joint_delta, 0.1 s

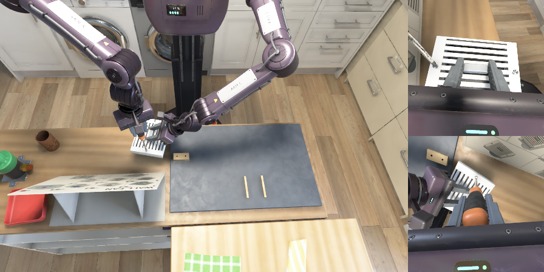R joints 117 35 -127 107 -64 14 -46, 467 -173 242, 0 0 -100, 42 -91 0, 29. L joints 77 13 -122 84 -9 17 -117, 400 -156 103, -16 -76 -63, -98 21 0, 39. Torso joints 897. Base. Camera 916 -11 1000, -48 6 -87, 6 100 4

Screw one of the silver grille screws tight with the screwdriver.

R498502505499497501243471 L499498498498498498501490 B500500500
